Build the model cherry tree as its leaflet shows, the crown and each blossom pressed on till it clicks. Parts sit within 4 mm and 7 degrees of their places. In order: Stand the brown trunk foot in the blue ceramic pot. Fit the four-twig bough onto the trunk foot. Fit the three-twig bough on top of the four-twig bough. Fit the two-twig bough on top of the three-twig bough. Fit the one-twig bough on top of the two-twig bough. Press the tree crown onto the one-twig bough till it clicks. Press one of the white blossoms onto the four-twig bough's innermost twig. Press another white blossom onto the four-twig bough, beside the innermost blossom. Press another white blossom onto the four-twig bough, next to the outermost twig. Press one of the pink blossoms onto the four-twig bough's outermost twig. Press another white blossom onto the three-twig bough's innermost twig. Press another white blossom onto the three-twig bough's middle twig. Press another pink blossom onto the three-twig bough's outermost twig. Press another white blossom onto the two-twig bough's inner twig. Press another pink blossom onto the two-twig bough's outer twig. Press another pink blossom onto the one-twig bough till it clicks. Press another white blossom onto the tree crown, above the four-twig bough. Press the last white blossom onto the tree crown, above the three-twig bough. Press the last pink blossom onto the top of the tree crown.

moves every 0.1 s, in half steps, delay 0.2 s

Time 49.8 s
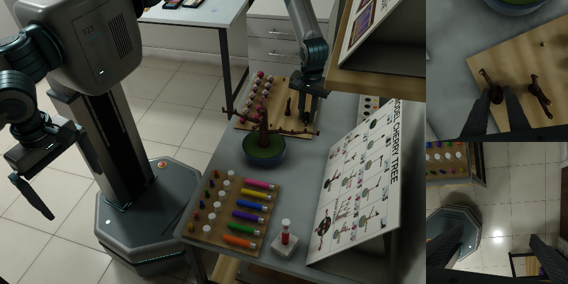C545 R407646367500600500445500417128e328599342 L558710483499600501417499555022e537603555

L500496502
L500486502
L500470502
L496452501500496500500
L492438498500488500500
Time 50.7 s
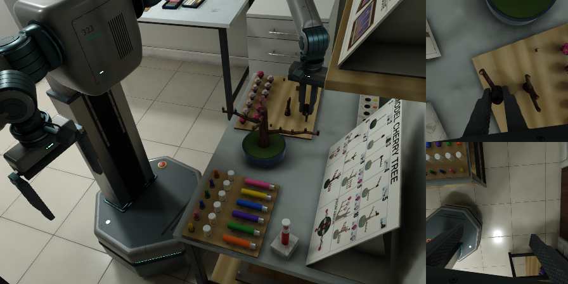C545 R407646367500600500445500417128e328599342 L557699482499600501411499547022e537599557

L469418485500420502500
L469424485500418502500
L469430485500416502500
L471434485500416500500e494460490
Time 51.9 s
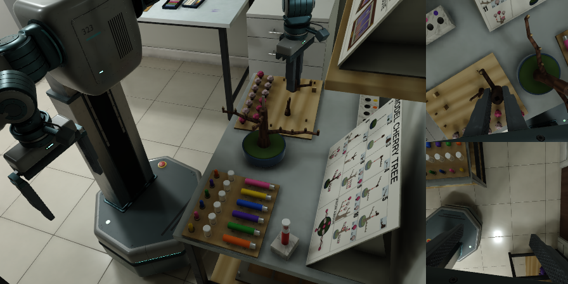C545 R407646367500600500445500417128e328599342 L542665472500600500445500417022e533574554

L464462476500418502500e490464471
L463462473500418500500e489462467
L461462471500418500500e488462462
L460462468500416500500e484458460
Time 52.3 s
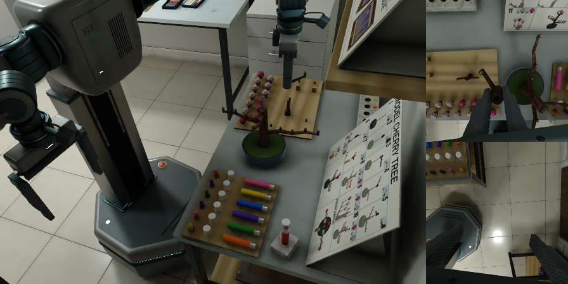C545 R407646367500600500445500417128e328599342 L537659468500600500484500401022e532570551

L456462466500416500500
L455462463500416500500
L452462460500418500500
L452464458500422502500
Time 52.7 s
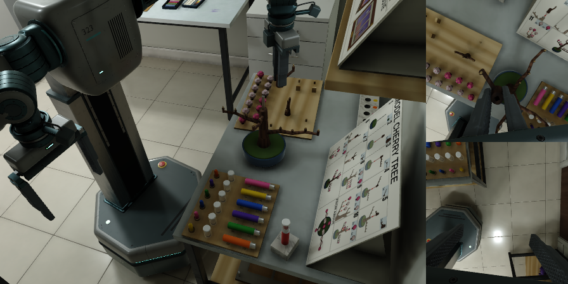C545 R407646367500600500445500417128e328599342 L530652462500600500538500407022e528560543

L453466461500430502500e476458452
L459470464498442502500
L467480472498458500500
L477488483500472500500
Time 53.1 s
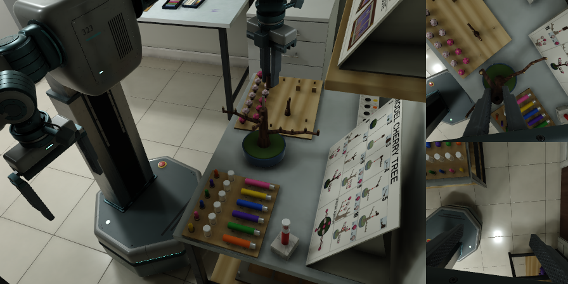C545 R407646367500600500445500417128e328599342 L523647455500600500570501428022e526555537

L487494493500484500500
hold
hold
hold
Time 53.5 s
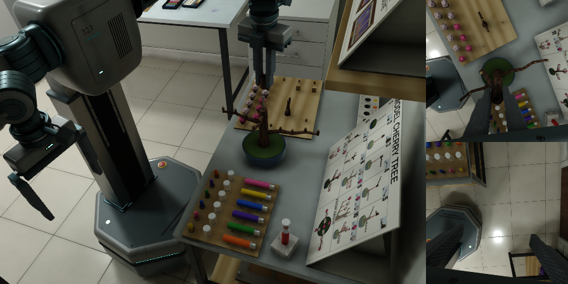C545 R407646367500600500445500417128e328599342 L519646452500600500581500441022e523551533

L500498502
hold
L500502500
L498508500
L497514497500498500500
L495516493
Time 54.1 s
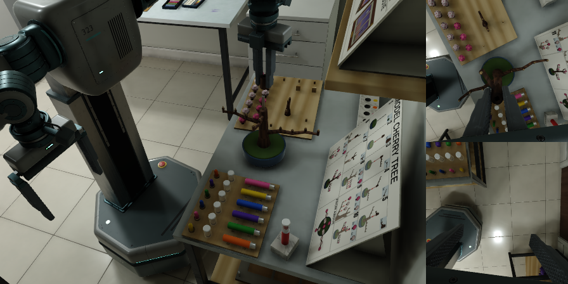C545 R407646367500600500445500417128e328599342 L519646451500600500581500441022e523551532

L494518492
L495518493
L497516497
L498516500
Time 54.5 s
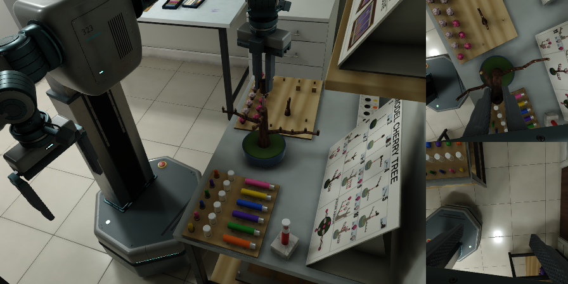C545 R407646367500600500445500417128e328599342 L518649450500600500581500442022e523552530

L500514502
L500514502
L500514502
L498514502
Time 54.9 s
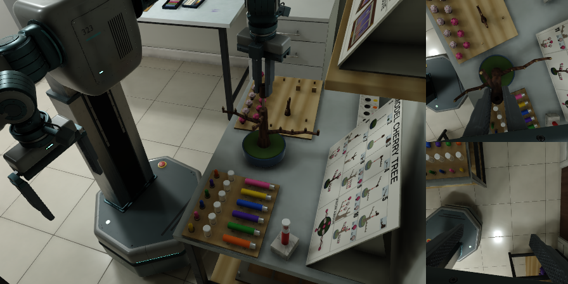C545 R407646367500600500445500417128e328599342 L518652449500600500581500442022e524554529

L500522502
L502530502
L502540502498498500500
L502546502
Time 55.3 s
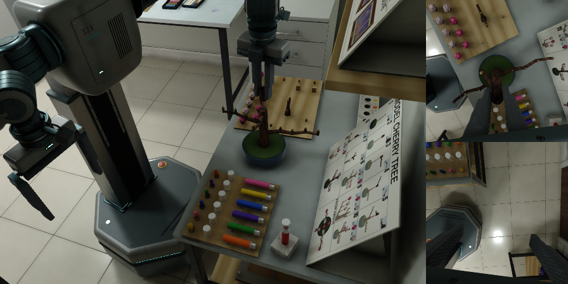C545 R407646367500600500445500417128e328599342 L518655449500600500581500442022e525556528

L502546502e507520485
L502536502500500500500
L502522502
hold
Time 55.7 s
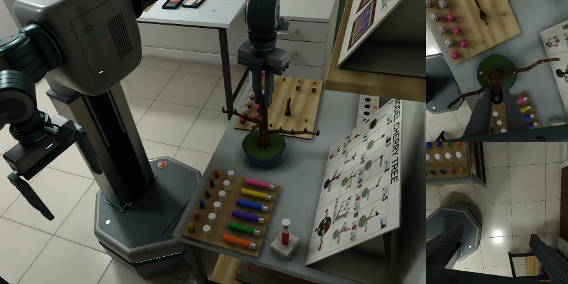C545 R407646367500600500445500417128e328599342 L518662449500600500582500442022e526558527

L502504502
hold
hold
L502502502500500500515
hold
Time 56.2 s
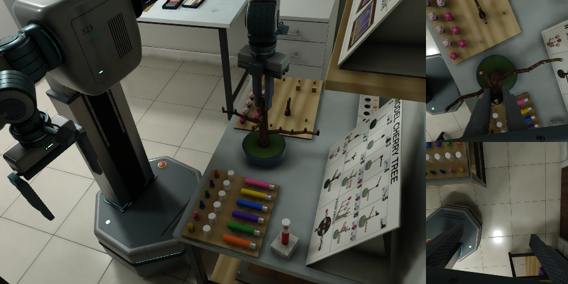C545 R407646367500600500445500417128e328599342 L518664449500600500582500442022e526559526

hold
hold
L497490503
L497478503
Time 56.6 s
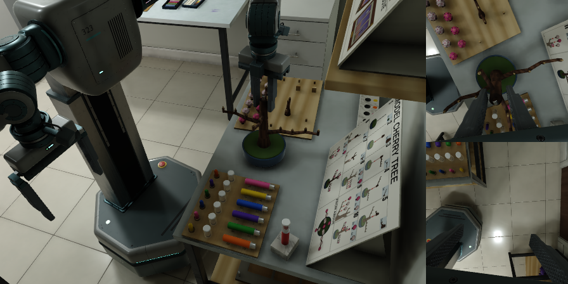C545 R407646367500600500445500417128e328599342 L518664449500600500582500442037e526559526

L501462506
L504450511
L511442525
L519438541502500498500
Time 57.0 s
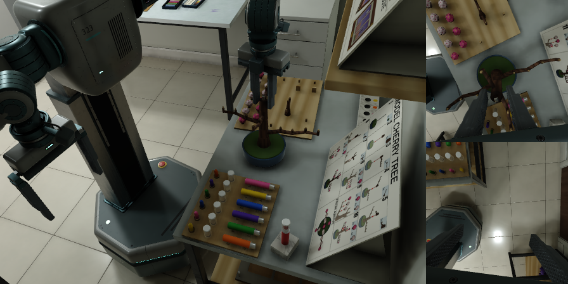C545 R407646367500600500445500417128e328599342 L518660450500600500582500442037e526557528

L531444562505500497500e494474556
L542458579507498495500e494478564
L553486594510498494497e501492570
L558518605510498494500e509514570
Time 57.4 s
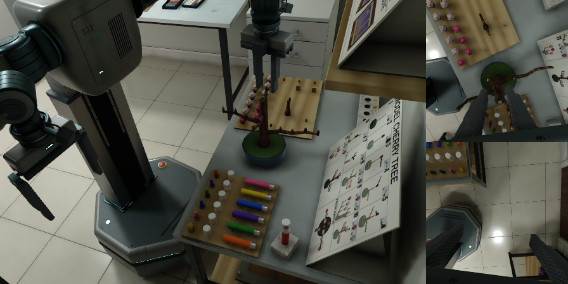C545 R407646367500600500445500417128e328599342 L522651456501600501582500442037e525554534

L562554608512498492500e525550569
L560586606512498492500e538584568
L554614596512498492500e544612559
L549630585510498492500e542624550
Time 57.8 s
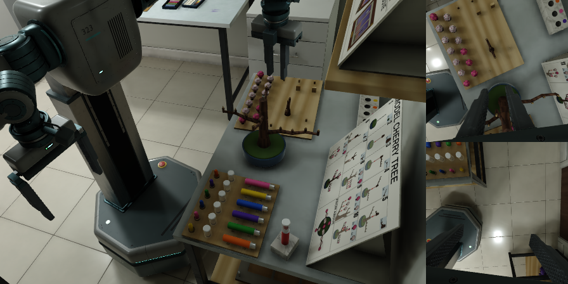C545 R407646367500600500445500417128e328599342 L533657475505600508582500443034e527559550

L538636570508498494500e535618537
L528634558505498495500e529616527
L519620543e521600517
L513602532503500497500e515584505
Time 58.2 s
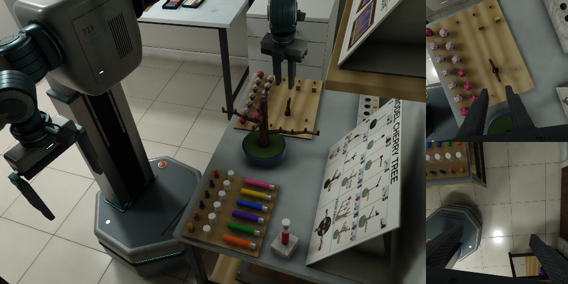C545 R407646367500600500445500417128e328599342 L540677487508599513583501444034e533574556

L510576521e509564504
L505554513e507556506
L502534509e505542507
hold
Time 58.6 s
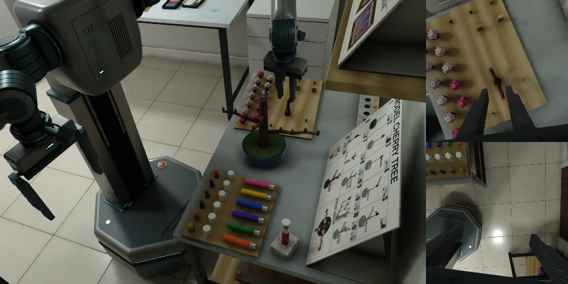C545 R407646367500600500445500417128e328599342 L542693492509599514583501444034e535589559

hold
hold
hold
L502512502
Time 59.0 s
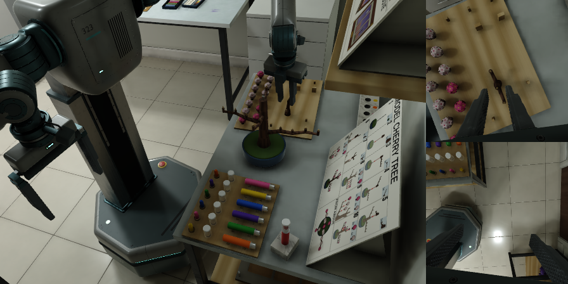C545 R407646367500600500445500417128e328599342 L542697493509599514583500444034e536594560

L505530505
L506554510
L508570512500498498500
L508564512
L504548509e502524490
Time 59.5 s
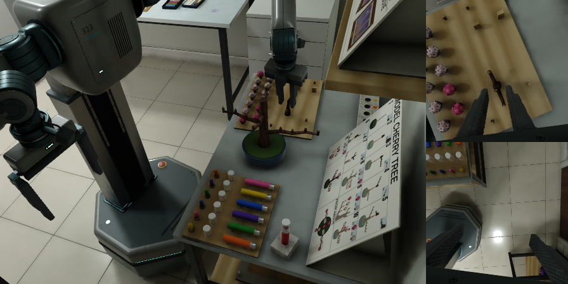C545 R407646367500600500445500417128e328599342 L543701493509599514583500444034e536597560

L503526505
L500510502498500500467
L500502502
hold
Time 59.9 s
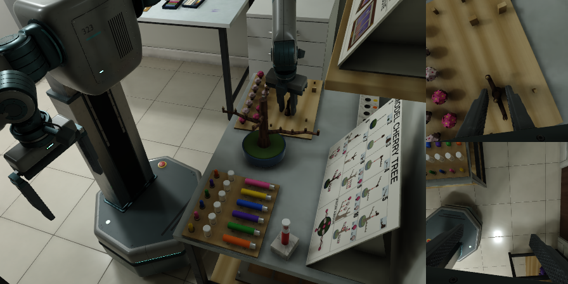C545 R407646367500600500445500417128e328599342 L544711494510598515584500445031e537602558

hold
L500496502
L500486502
L500472502500502500500
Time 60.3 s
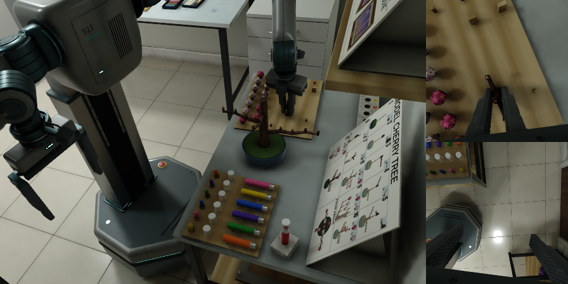C545 R407646367500600500445500417128e328599342 L544711494510599514584499445018e537602559

L500454502
L500440502500506500500
L502428500500512500500
L504422499500522500500e494456509
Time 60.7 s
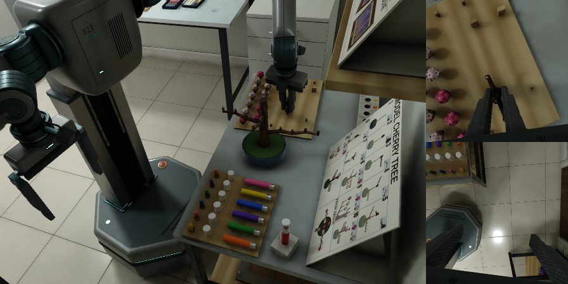C545 R407646367500600500445500417128e328599342 L544705494510599514583499444018e536599561

L505416495500530500500
L506410491502536500500
L504396482502546500500
L502386472502558500500e491442504
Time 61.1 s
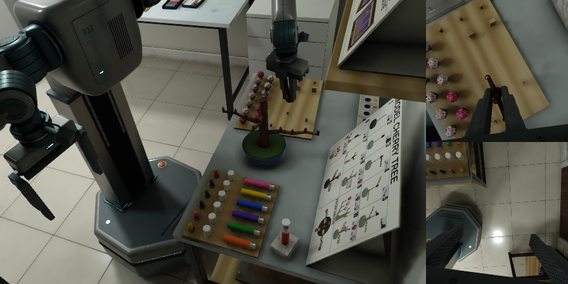C545 R407646367500600500445500417128e328599342 L545691494512599512573499432018e535591564

L497382460500566500500e491442496
L493386449500572500500e491440486
L485396439500574500500
L477404431500574500500
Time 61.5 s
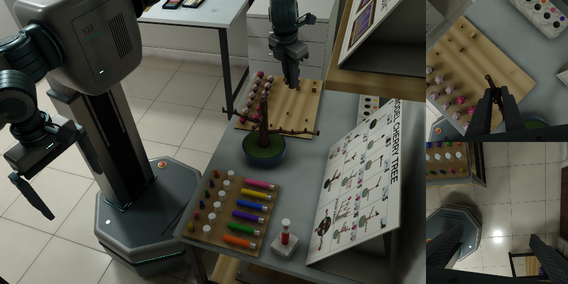C545 R407646367500600500445500417128e328599342 L545674489515598508549500413018e534584565

L466412423500574500500
L457420419500574500500
L446430414500574500500e495462439
L436440410500574500500
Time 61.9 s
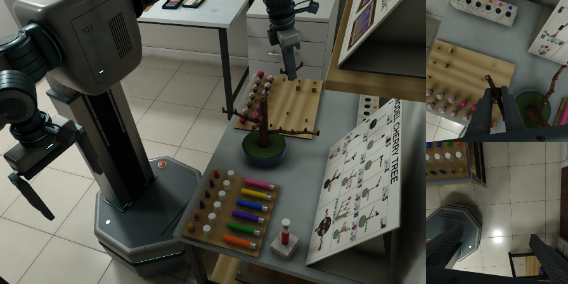C545 R407646367500600500445500417128e328599342 L542658477517598501508500400018e532575560

L426448410500570500500
L419456412500566500500
L421468423500556500500
L427478434500546500500e494484437
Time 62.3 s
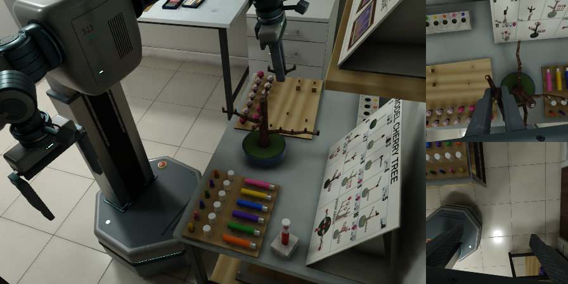C545 R407646367500600500445500417128e328599342 L529648459516598494462501408018e531568547

L443488454500532502500e494488454
L461494473498520502500
L478498489
hold
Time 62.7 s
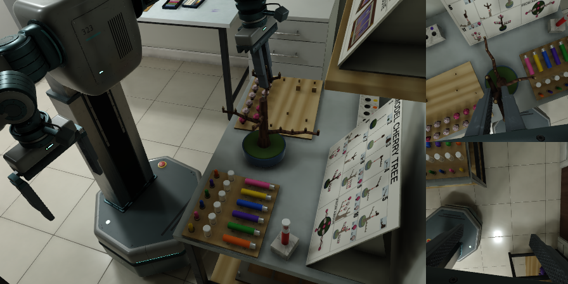C545 R407646367500600500445500417128e328599342 L519645450514598490442501418018e530566538

hold
L500498502500500500500
hold
hold
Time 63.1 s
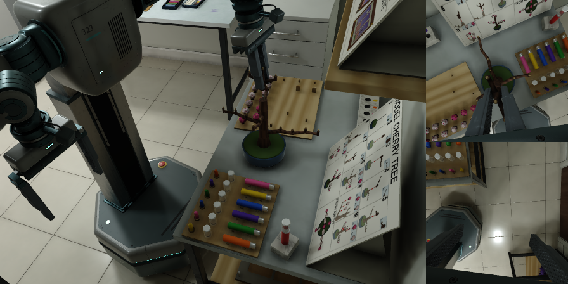C545 R407646367500600500445500417128e328599342 L518645449514598489441500419018e530566537

L502510502500500498500
L502522502
L502530502500500498500
L502530502500500498500
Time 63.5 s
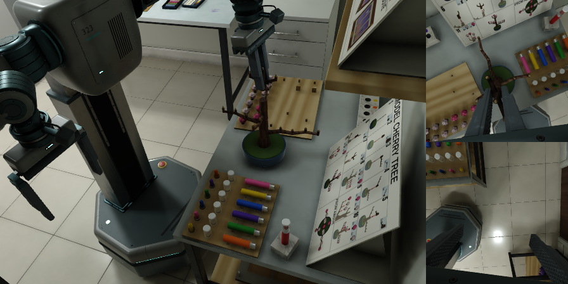C545 R407646367500600500445500417128e328599342 L518646449514598490441500419018e531566537

L501526504
L501520504
L499516504
L500512502
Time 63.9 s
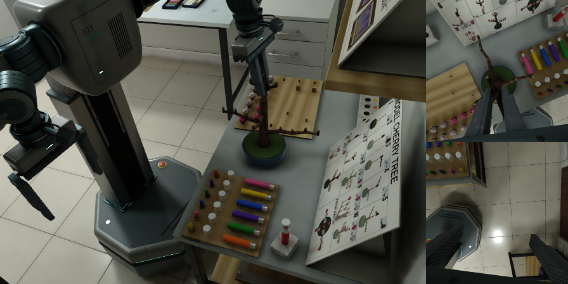C545 R407646367500600500445500417128e328599342 L518651449515598490441501419018e531569536

L500512502
L500514502
L500522502500500500500
L500528500
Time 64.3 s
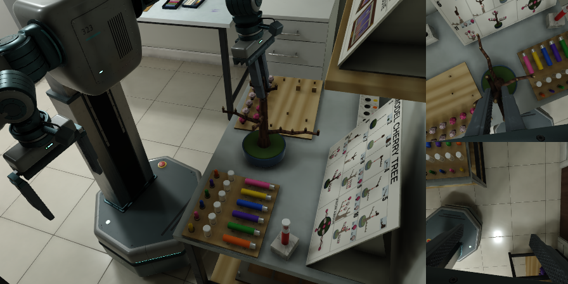C545 R407646367500600500445500417128e328599342 L518652449516598490441501419018e532570535

L500522500
L500518502
L502518500
hold
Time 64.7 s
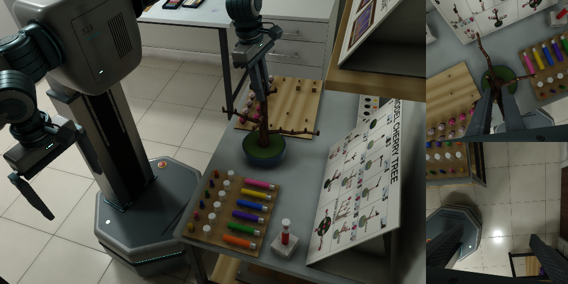C545 R407646367500600500445500417128e328599342 L518655449516598491441502419018e532571535

L502512500
L502506500
L502500500
L500496500
L500494500
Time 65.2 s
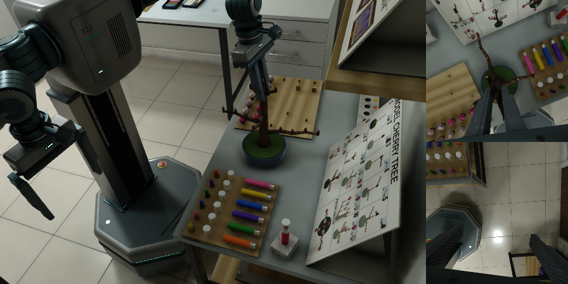C545 R407646367500600500445500417128e329599342 L518655449516598490441502419018e532571535

hold
hold
L500494502498500500516
hold
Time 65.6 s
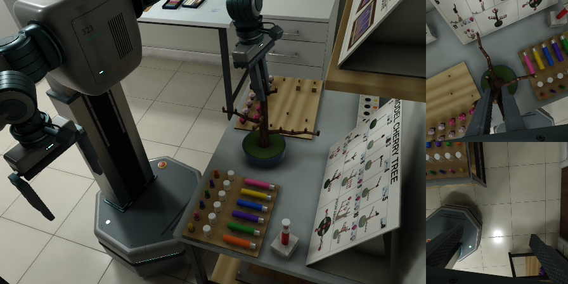C545 R407646367500600500445500417128e328599342 L518655449515598491441502419018e532571535

hold
L500498502500500500500
L500496502
L497486503
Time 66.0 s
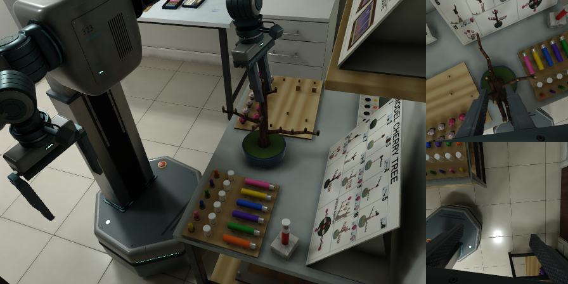C545 R407646367500600500445500417128e328599342 L518654449515598490441501419034e532571535

L495472505e494480501
L490452508
L485434513
L473420521502498502500
L465416529505494505500
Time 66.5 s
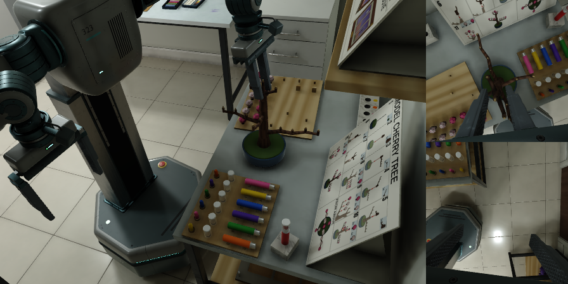C545 R407646367500600500445500417128e328599342 L518649449515598490441501419034e531567536

L457432544506490510500
L455456555509488514500e490474528
L455498574511486517500
L460532587512482521504
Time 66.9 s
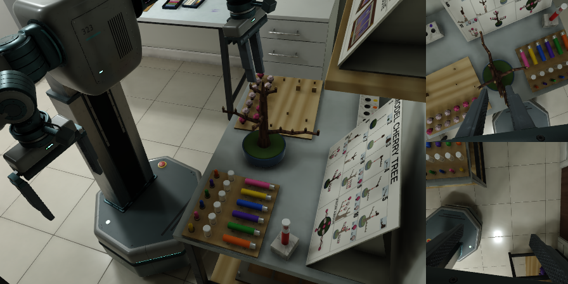C545 R407646367500600500445500417128e328599342 L512637454513599493444501417034e528560540

L469574600512482521500
L479602604511480523500
L489622602510482521500e523580569
L495630595510484521500e522586568
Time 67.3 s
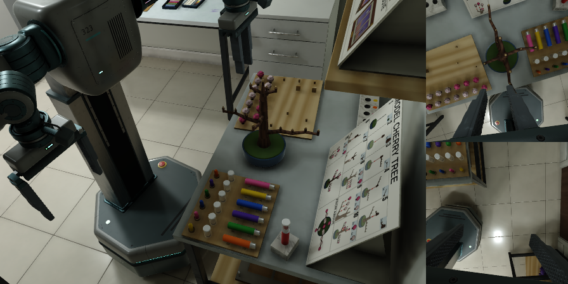C545 R407646367500600500445500417128e328599342 L505643468502600500453501412038e530566550

L503636587508486518500e517588561
L507640579507486516500
L512640572505488513500
L514636567504488511500
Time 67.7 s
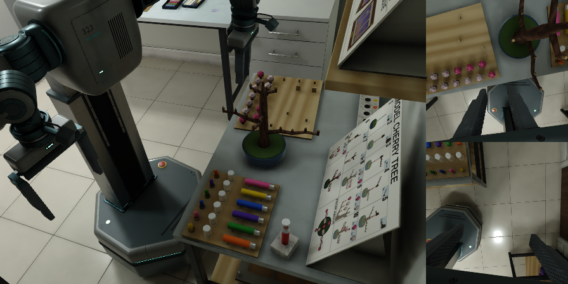C545 R407646367500600500445500417128e328599342 L505662482491600504460500408038e533577559

L514620556504490509500
L511600543502492509500e501556525
L508572528e500538510
L504548517
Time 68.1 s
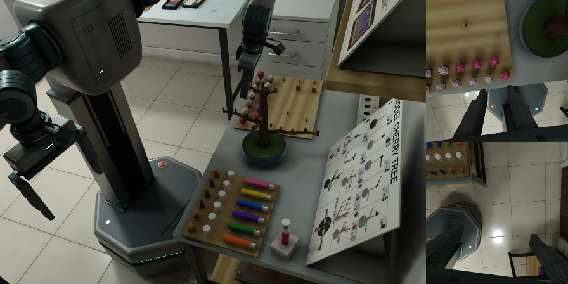C545 R407646367500600500445500417128e328599342 L507688494482598506467500405038e534594569

L502526509
L501510506500500500500
hold
hold
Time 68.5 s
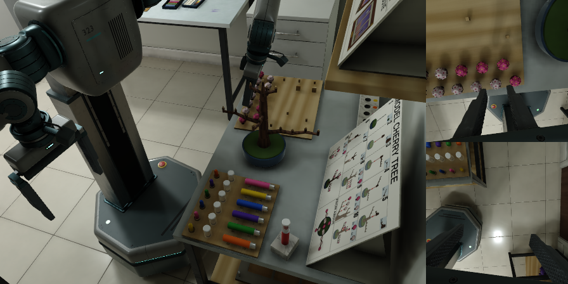C545 R407646367500600500445500417128e328599342 L508696497480598506469500405038e534597570

hold
L498514502
L495530503
L491554504
L488568506
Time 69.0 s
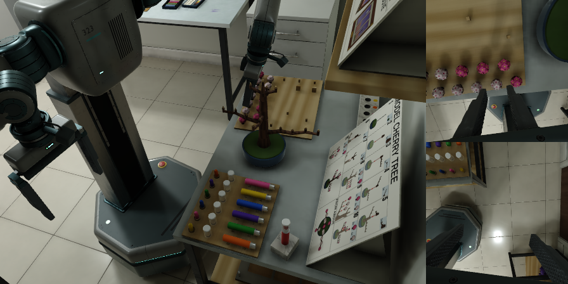C545 R407646367500600500445500417128e328599342 L508697497480598507469500405038e534599570

L488564506
L490550506
L493526503
L495512503500500498462
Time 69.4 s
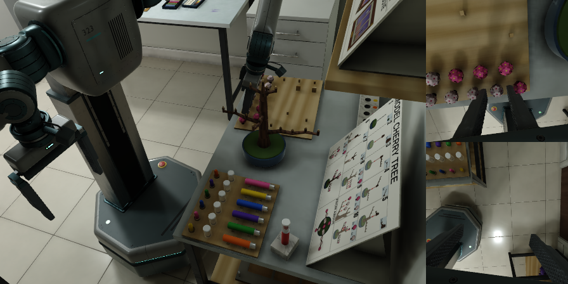C545 R407646367500600500445500417128e328599342 L507707497480598507468500405038e535604568

L498502502
hold
hold
L500496502
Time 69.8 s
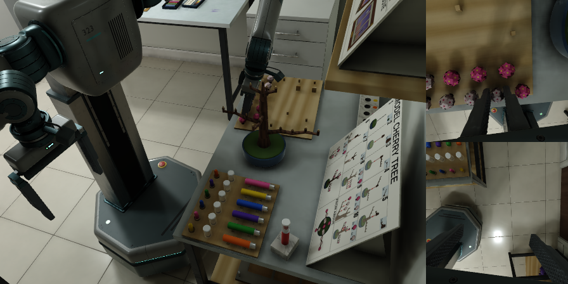C545 R407646367500600500445500417128e328599342 L506710498481598507469500405025e535606567

L500484502
L502468500
L513446497e499464506
L530428492
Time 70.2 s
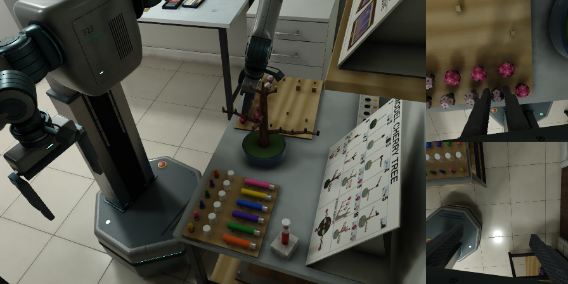C545 R407646367500600500445500417128e328599342 L506709498481598507469501405025e535606567

L557410482
L579400475
L597396460
L602398449500502500500e503454468
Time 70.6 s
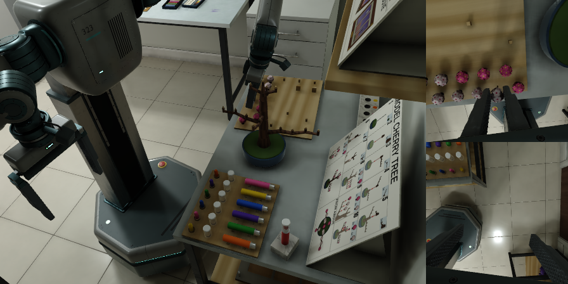C545 R407646367500600500445500417128e328599342 L514695495481598507468500405025e534597569

L602406431500504500500e507456440
L596414411e510460412
L580430391500504500500e511472388
L555448373e508478366
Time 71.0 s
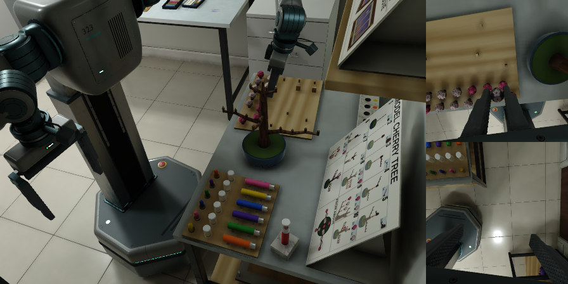C545 R407646367500600500445500417128e328599342 L531679485480598507467500406025e535590561

L523468360500504498500
L496482356
L473492367498502498500
L463500389
